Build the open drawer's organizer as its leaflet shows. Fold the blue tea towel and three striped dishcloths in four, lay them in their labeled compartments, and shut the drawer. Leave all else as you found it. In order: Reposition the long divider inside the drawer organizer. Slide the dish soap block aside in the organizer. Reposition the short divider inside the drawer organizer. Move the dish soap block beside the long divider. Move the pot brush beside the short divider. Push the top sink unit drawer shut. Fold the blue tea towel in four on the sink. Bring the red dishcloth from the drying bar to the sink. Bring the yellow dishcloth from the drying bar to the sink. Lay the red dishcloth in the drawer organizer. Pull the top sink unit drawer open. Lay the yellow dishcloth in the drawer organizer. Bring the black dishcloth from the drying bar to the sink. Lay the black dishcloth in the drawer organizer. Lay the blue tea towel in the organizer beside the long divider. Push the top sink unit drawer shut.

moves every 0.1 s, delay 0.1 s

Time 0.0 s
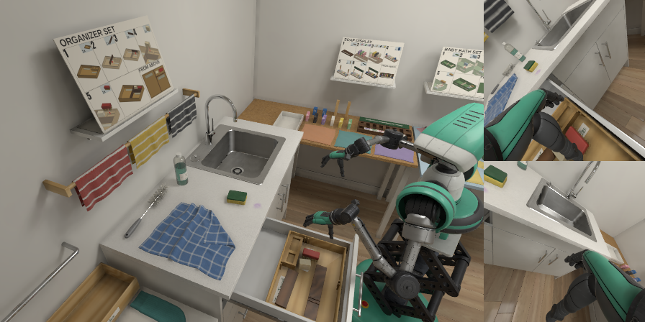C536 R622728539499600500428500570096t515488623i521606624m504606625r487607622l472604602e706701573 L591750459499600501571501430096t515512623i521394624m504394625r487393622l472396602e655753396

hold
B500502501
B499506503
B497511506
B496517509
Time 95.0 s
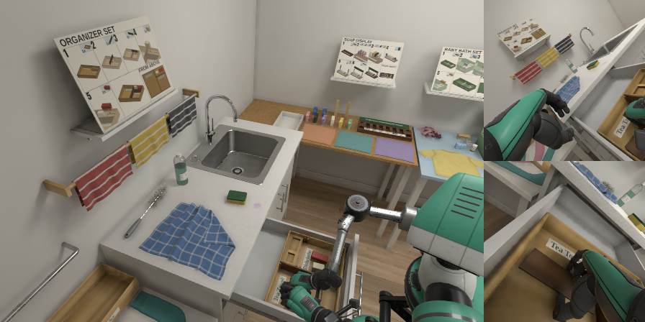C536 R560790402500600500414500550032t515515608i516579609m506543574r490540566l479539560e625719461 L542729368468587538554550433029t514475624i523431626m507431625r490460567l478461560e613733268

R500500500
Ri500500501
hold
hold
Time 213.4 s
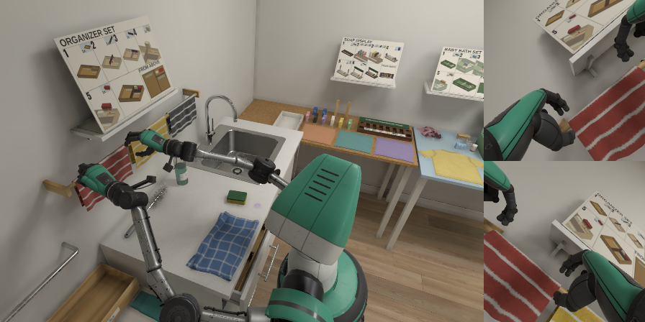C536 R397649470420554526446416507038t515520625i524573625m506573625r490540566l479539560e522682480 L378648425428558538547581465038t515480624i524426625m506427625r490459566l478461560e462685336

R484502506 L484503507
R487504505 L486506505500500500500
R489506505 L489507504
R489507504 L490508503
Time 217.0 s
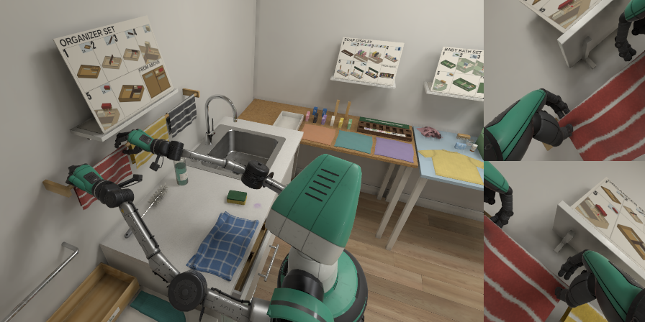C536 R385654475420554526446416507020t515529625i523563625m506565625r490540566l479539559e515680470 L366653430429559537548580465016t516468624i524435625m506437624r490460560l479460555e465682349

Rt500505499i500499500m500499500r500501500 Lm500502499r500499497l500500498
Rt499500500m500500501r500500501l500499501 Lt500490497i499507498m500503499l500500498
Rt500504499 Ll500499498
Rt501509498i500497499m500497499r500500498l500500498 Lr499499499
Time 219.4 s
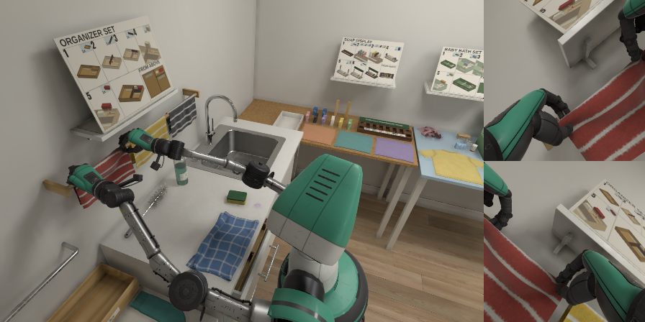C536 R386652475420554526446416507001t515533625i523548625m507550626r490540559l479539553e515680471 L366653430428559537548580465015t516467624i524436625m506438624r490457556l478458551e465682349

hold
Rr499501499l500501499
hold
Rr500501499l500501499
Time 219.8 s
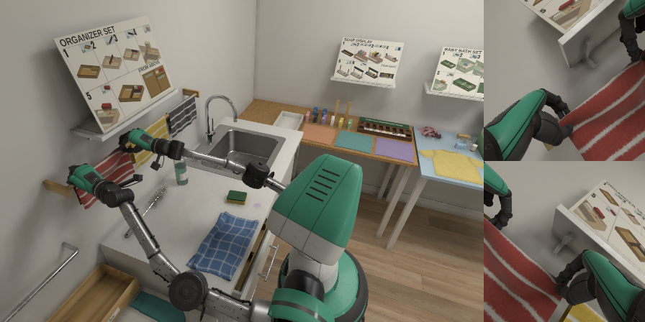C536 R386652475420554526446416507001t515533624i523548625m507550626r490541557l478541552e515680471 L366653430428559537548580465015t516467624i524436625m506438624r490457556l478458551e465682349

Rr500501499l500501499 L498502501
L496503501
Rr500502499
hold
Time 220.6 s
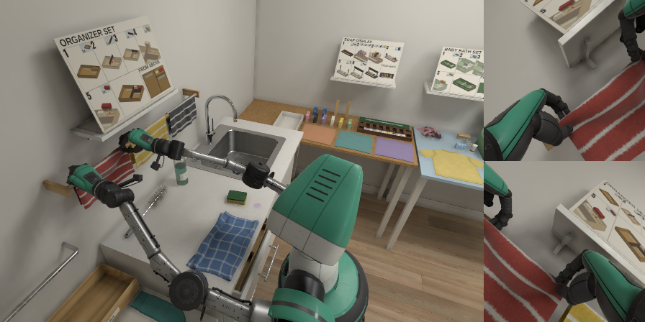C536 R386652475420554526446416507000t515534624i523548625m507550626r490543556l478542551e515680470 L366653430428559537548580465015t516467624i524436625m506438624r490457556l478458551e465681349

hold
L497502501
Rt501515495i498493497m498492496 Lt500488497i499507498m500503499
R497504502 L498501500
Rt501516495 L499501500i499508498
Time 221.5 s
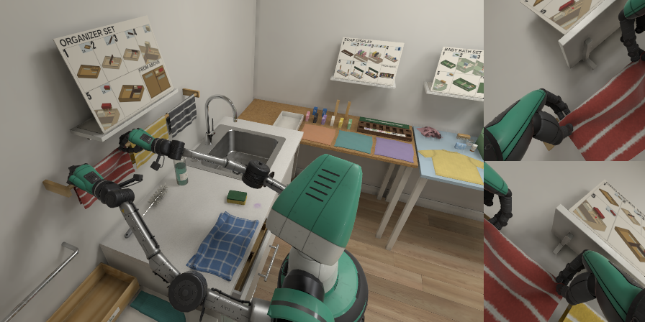C536 R386652475420554526446416507000t515535624i523549625m507549626r490543556l478542551e515680471 L367652430428559537548580465014t516466624i523436625m506439624r490457556l478458551e465682349

L500500500t500488496
R498503501 L500500500t500494498i500504499m501500500r500500501l500501501
Ri498492497 Lr500501502l501501502
R499503501 L499500500i500503499m500499501r500501503
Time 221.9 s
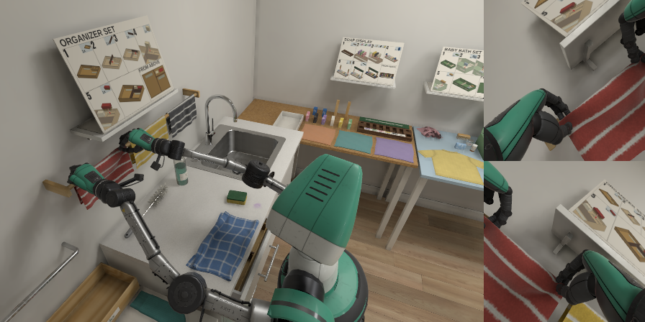C536 R386652475420554526446416507000t515535624i523549625m507549626r490543556l478542551e515680471 L368652430428559537548580465009t516463623i524439625m506440623r490458557l478459552e464682348

R499502500 Lt500495499l501501502
Rm499492496 L500500500t500494499i499504499m500501500
R499502501 L500500500t500493498m500502499l500500499
R500502500 L500499500t500492498i499504499m500503499r500499499
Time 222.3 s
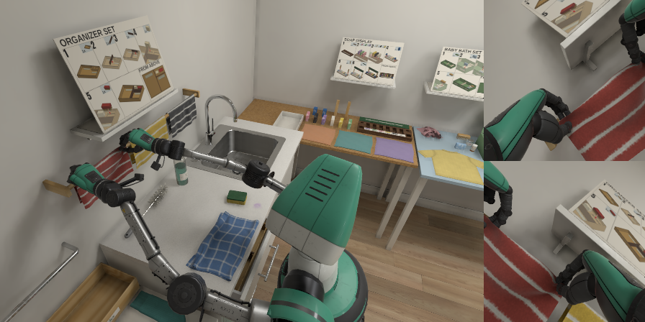C536 R386652475420554526446416507000t515535624i523547625m507548626r490543556l478542551e515680471 L368651429428559537548580465005t516461623i523441624m506440624r490458559l479460554e464682347

Rt501515495m498492496 L500499500t500492497i499504499m500503499r500499498
R499501500i498493497 L501499500t500492497i500505498m500503499l500499499
Li500505499r500500498
R500500501 L501499500
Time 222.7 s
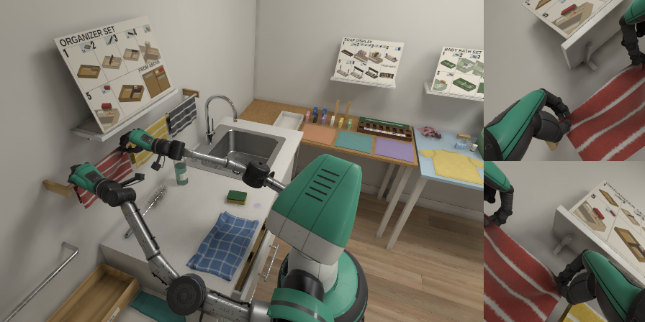C536 R387652474420554526446416507000t515535624i524547625m507548626r490543556l478542551e516680472 L368651429428559537548580465000t516458622i523443624m506442623r490457557l478459552e464682347

Lr500499499l500500499
Lt500493498
Lm500503500
Lm500503499
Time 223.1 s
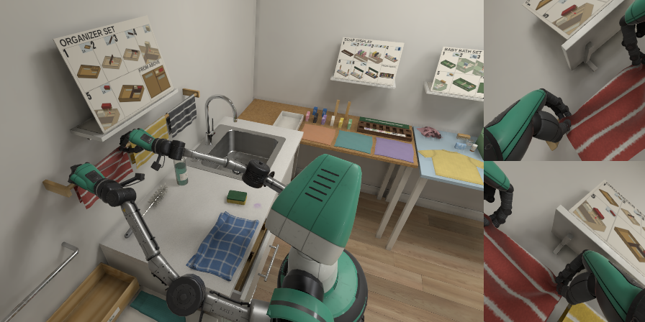C536 R387652475420554526446416507000t515535624i524547625m506548626r490543556l478542551e516680472 L369651429428559537548580465000t516458622i524444625m506442624r490457556l478458551e464682347

Lt500492497i499505498
Lm500504498
L501500500
L502499500e499497497
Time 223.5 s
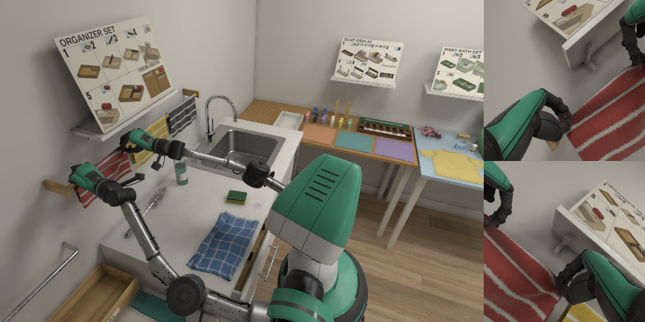C536 R387652475420554526446416507000t515535624i524547625m506548626r490543556l478542551e516680472 L369651429428559537548580465000t516458622i523444624m507442624r490457556l478458551e464682347

hold
hold
hold
hold
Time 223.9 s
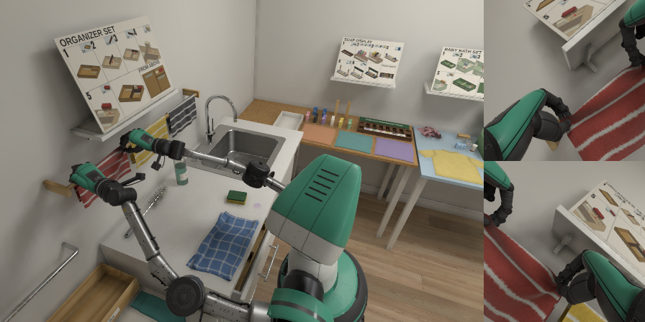C536 R387652475420554526446416507000t515535624i524547625m506548626r490543556l478542551e516680472 L369650429429559537548580465000t516458622i523444624m507442624r490457556l478458551e464681346

hold
hold
hold
hold
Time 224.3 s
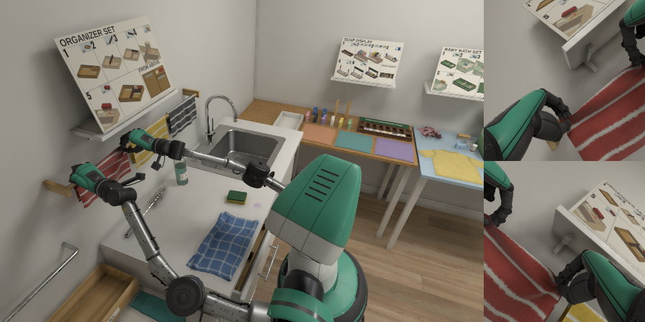C536 R387652475420554526446416507000t515535624i524547625m506548626r490543556l478542551e516680472 L369650429429559537548580465000t516458622i523444624m507442624r490457556l478458551e464681346

hold
hold
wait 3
R501500500 L501500500
R502500499t502517494i497492497m499491495 L502499499t501490496i499506498m499505498
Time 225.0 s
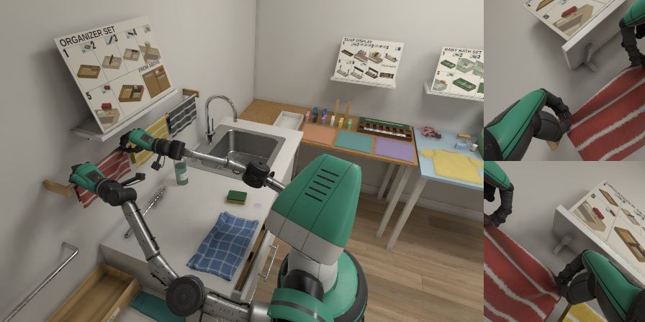C536 R387652475420554526446416507000t515535624i524547625m506548626r490543556l478542551e516680472 L369650429429559537548580465000t516458622i523444624m507442624r490457556l478458551e464681346

R504499499t502518494 L504499498t501489496
R506498498 L506498498
R508497497 L508497498
R509497496499499500500t501519494 L509496497501500501500m500504498
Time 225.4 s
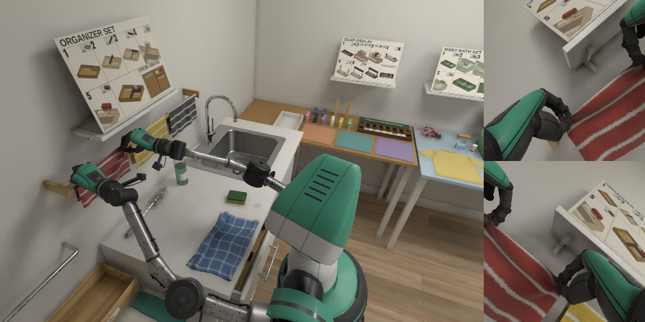C536 R389652474420554526446416507000t516535624i524546624m508548626r490543556l478542551e517681474 L371650428428559537548580465000t517457622i524444625m506444623r490457556l478458551e463683343

R510497496 L509497496
R510497496 L509497497
R510497496t501519493m497490495 L511497497
R512497496 L513497496
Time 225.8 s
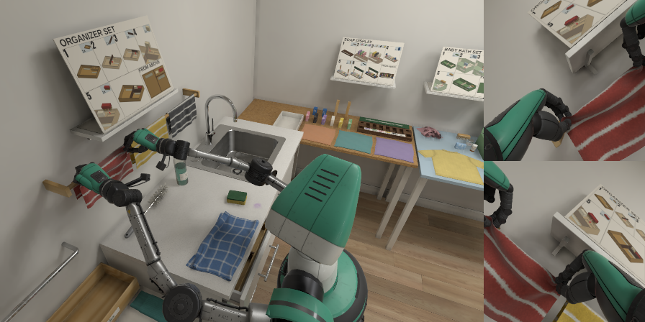C536 R392651473420554525446416507000t516536625i524546624m508548626r490543556l478542551e519681477 L374649427428558537548581466000t517457622i524444625m506444623r490457556l478458551e463684340

R515498496500500499500 L515497495
R517498495499500498500 L516497494
R518498494499500498500 L518497495
R518498494499500498500 L518498495500500499500
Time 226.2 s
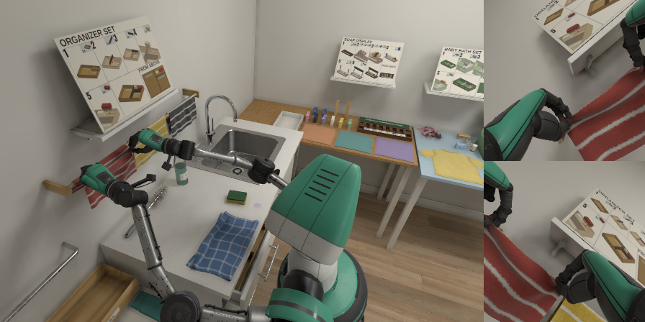C536 R399650470420555525445417508000t516535625i524546624m508548626r490543556l478542551e523681482 L381648425428558537548581466000t517457622i524444625m506444623r490457556l478458551e462686334

R518498495 L518498495
R519498494499500498500 L518498495499500499500
R519499494499500497500 L519499495499500499500e500499489
R520500495499500497500 L519501495499500498500e501500487
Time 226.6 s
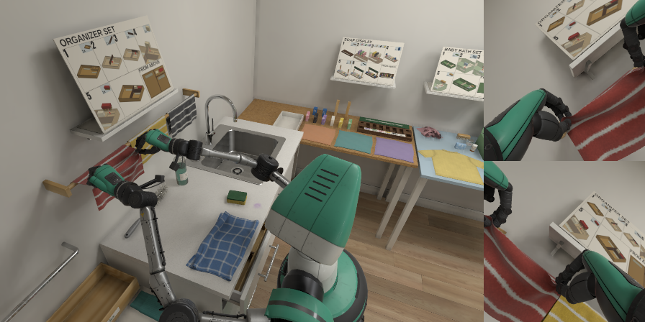C536 R406649468421557525444418509000t516535625i524546624m508548626r490543556l478542551e526682485 L387647423428559537548580465000t517457622i524444625m506444623r490457556l478458551e461687331

R520503495499499497500 L519503496
R520505496499500497500 L519505496499500497500
R519506497499500496500 L519505497499500497500
R519506496499500496500 L519506497499501497500
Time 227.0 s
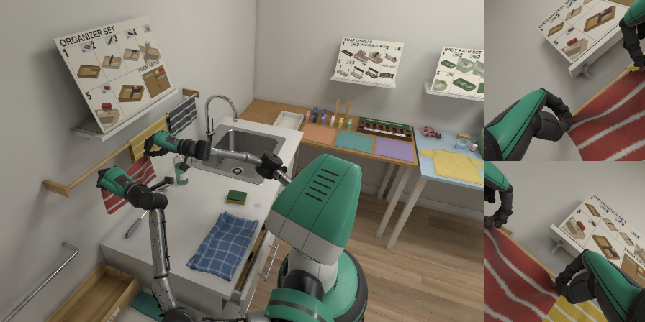C536 R414650466423560524441420510000t516535625i524546624m508548626r490543556l478542551e531682489 L395649420430561536550579465000t517457622i524444625m506444623r490457556l478458551e461688327

R518506497499500496500 L517506497499501497500
R515505497499500497500 L515504497499500497500
R511504498499500498500 L511503498
R507503499499500498500 L507502499
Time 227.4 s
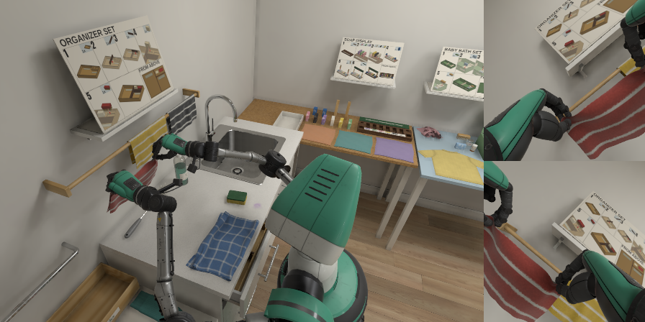C536 R421653464426563523437423511000t516535625i524546624m508548626r490543556l478542551e535682492 L402651419432564536553576463000t517457622i524444625m506444623r490457556l478458551e461689324

hold
R501499499 L501500500
hold
hold
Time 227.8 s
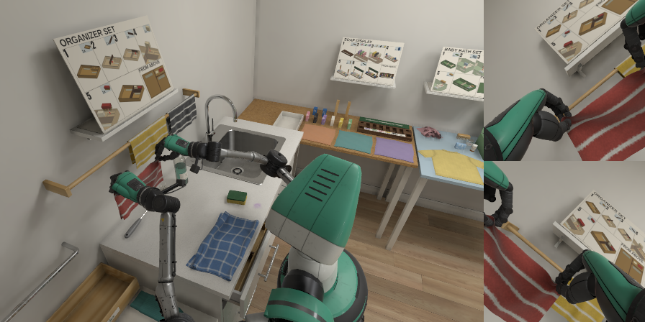C536 R423654464427565522436424512000t516535625i524546624m508548626r490543556l478542551e536682492 L404652418433565536554576463000t517457622i524444625m506444623r490457556l478458551e461690323

hold
hold
hold
L500499499
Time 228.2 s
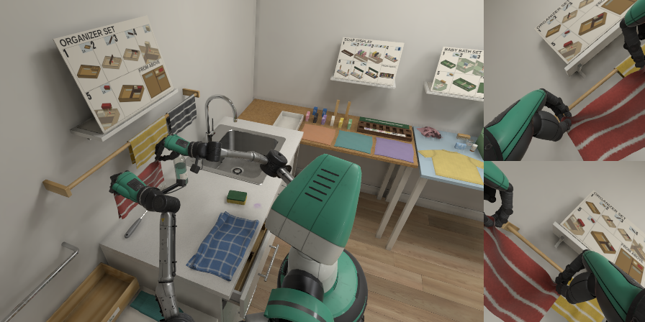C536 R423653464427565522436424512000t516535625i524546624m508548626r490543556l478542551e536682492 L404652418433565536554576463000t517457622i524444625m506444623r490457556l478458551e461690323

hold
hold
L501499500
hold
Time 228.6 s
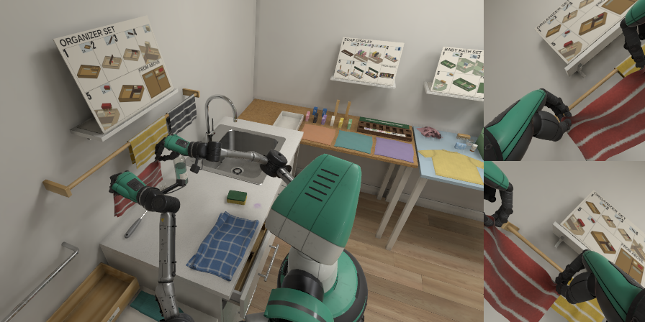C536 R423653464427565522436424512000t516535625i524546624m508548626r490543556l478542551e536682492 L404652418433565536554576463000t517457622i524444625m506444623r490457556l478458551e461690323

hold
hold
hold
hold
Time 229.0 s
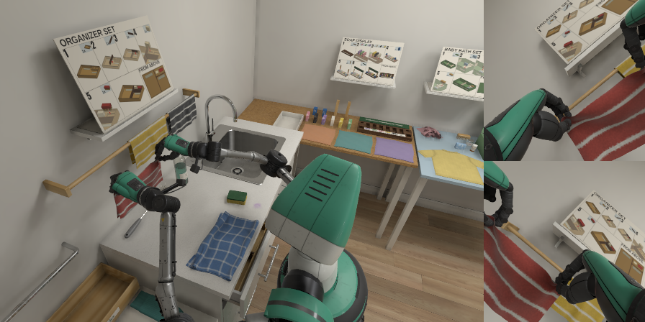C536 R423654464427565522436424512000t516535625i524546624m508548626r490543556l478542551e536682492 L404652418433565536554576463000t517457622i524444625m506444623r490457556l478458551e461689323

hold
hold
hold
hold
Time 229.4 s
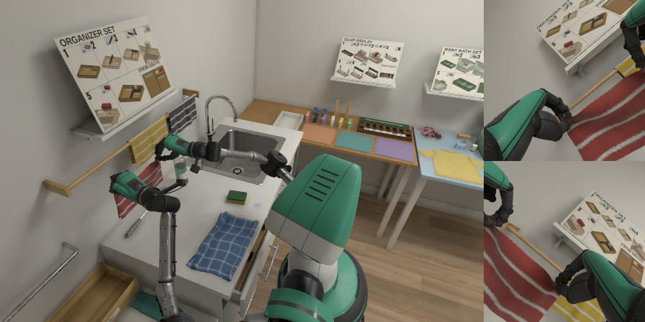C536 R423654464427565522436424512000t516535625i524546624m508548626r490543556l478542551e536682492 L404652418433565536554576463000t517457622i524444625m506444623r490457556l478458551e461689323

hold
hold
hold
hold
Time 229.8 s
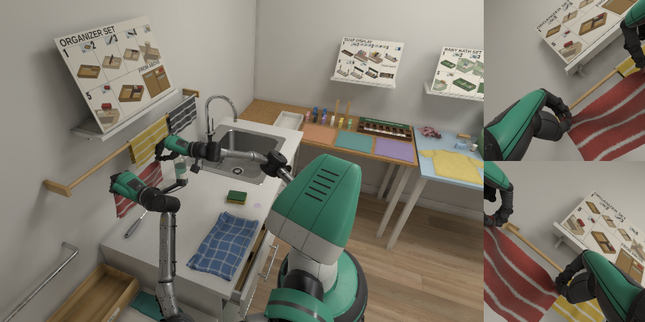C536 R423654464427565522436424512000t516535625i524546624m508548626r490543556l478542551e536682492 L404652418433565536554576463000t517457622i524444625m506444623r490457556l478458551e461689323

hold
hold
hold
hold
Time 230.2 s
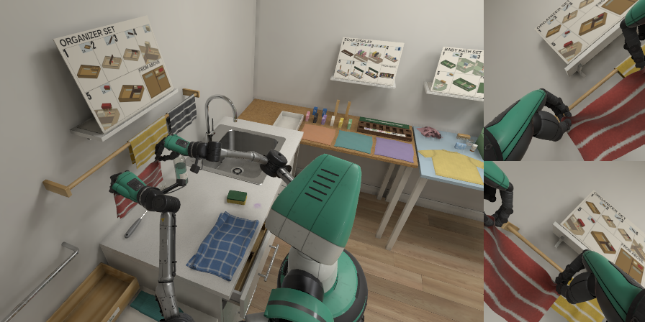C536 R423654464427565522436424512000t516535625i524546624m508548626r490543556l478542551e536682492 L404652418433565536554576463000t517457622i524444625m506444623r490457556l478458551e461689323

hold
R500503501 L500503501
R499507503 L499507502499500499500
R498513505500500499500 L498513505499500498500
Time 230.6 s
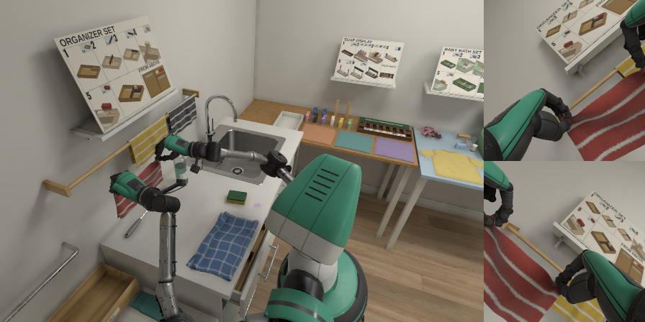C536 R423654464427565522436424512000t516535625i524546624m508548626r490543556l478542551e536682492 L404652418433565536554576463000t517457622i524444625m506444623r490457556l478458551e461690323

R497518507499500498500 L497518507499500498500
R496524509499500497500 L496525509499500498500e499507502
R495529511499500497500 L496529510499500497500e499508502
R495532512499500497500 L495532511499500497500e499511504
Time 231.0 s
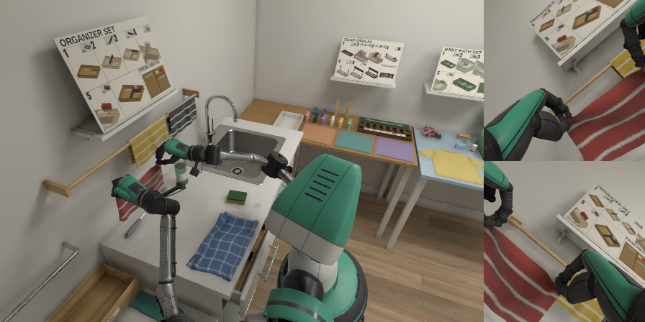C536 R422661467429567522434426513000t516535625i524546624m508548626r490543556l478542551e537686494 L403660421434567534556574462000t517457622i524444625m506444623r490457556l478458551e461692324

R495534512499500496500 L495533512499500497500e500513504
R495534512499500496500 L495534512499500496500
R495533512498500497500 L495534512499500496500
R495534512498500496500 L495534511498500496500
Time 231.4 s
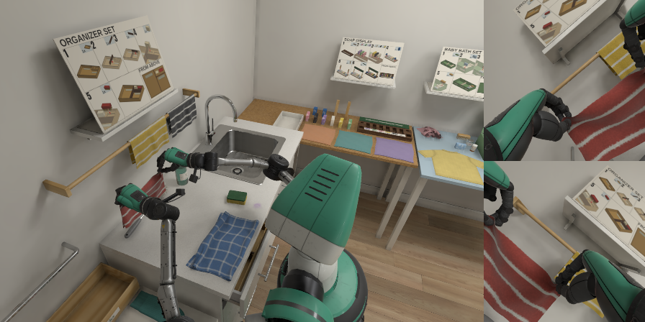C536 R420675472432571521430430514000t516535625i524546624m508548626r490543556l478542551e540691496 L401674426438571533559570461000t517457622i524444625m506444623r490457556l478458551e461697326

R495534510499500496500 L496533510498500497500
R496534508499500496500 L497534508499500497500
R497534507499500496500 L497534506499500496500e501511500
R498533504498500496500 L498533503498500496500
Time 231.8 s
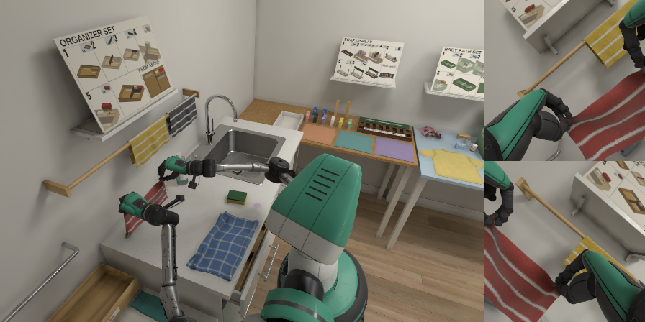C536 R418690476436575519427434515000t516535625i524546624m508548626r490543556l478542551e541696497 L400688430442575531563566459000t517457622i524444625m506444623r490457556l478458551e461703328

R499533502498500496500 L499533501498500496500
R500533501499500496500 L500533501499500496500
R501533500499500496500 L501533500499500496500
R502532498498500496500 L503531499498500496500
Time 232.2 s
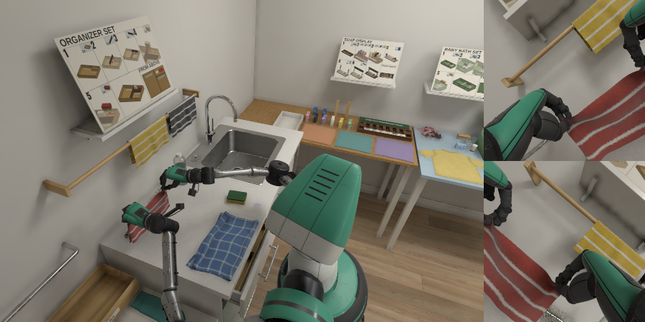C536 R418704477441579517423438517000t516535625i524546624m508548626r490543556l478542551e542700497 L399703431446579530567561458000t517457622i524444625m506444623r490457556l478458551e462708328

R504529498498500496500 L504529498498500496500m500504499e502508495
R507525498499500497500 L507526497499500497500
R510522497499500497500 L510522496499500497500i499507498
R512519495 L513519496t500489496
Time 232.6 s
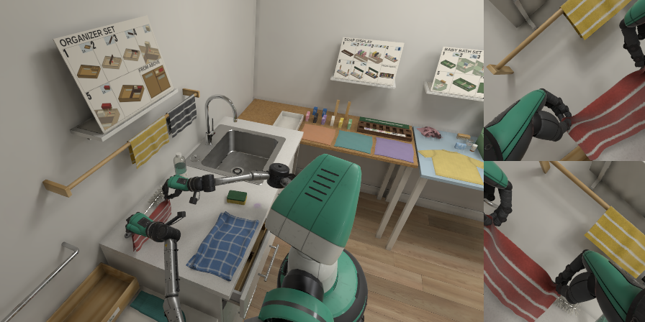C536 R420717476445582515420443518000t516536625i524546624m508548626r490543556l478542551e544704498 L401715431450582528570557456000t517457622i524444625m506444624r490457556l478458551e463712326

R514517495499500498500 L514516495499500498500m500505498
R515515494499500498500 L515515494499500498500
R516514494500500497500 L515513494499500498500t500488495i498507497
R516513493500500498500 L516513494499500498500
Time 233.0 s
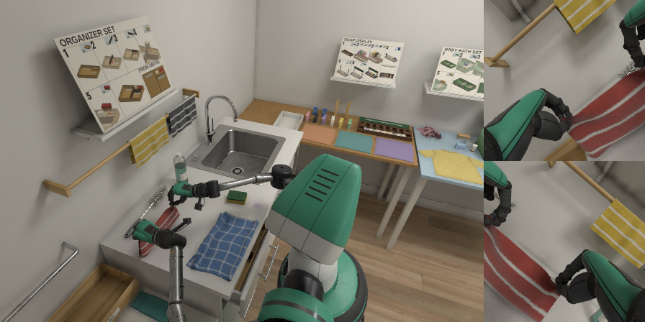C536 R426725474448584514418446519000t516536625i524546624m508548626r490543556l478542551e549707499 L407724428453584527571554455000t517457623i524444625m506444624r490457556l478458551e464717321

R516513494499500498500 L516512494499500498500
R515513494499500498500 L516512494499500498500
R515511495499500497500 L515512494499500498500e502502491
R516512494 L516512495499500497500
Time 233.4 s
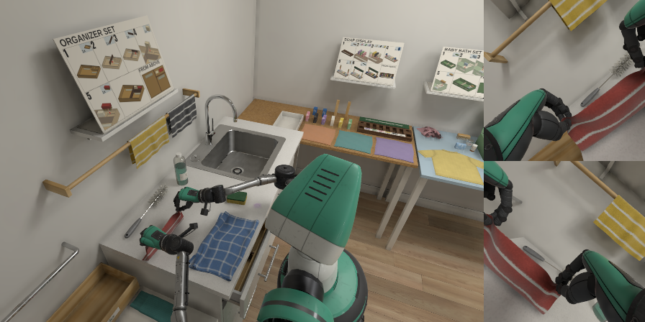C536 R432730471449585513417448519000t516536625i524546624m508548626r490543556l478542551e552708500 L413728426455586526573552455000t517457623i524444625m506444624r490457556l478458551e465719319

R516512494499500498500 L516511494
R516511494499500498500 L516511494499500498500
R516511494499500497500 L516511494499500498500
R516512494 L515512494499500498500
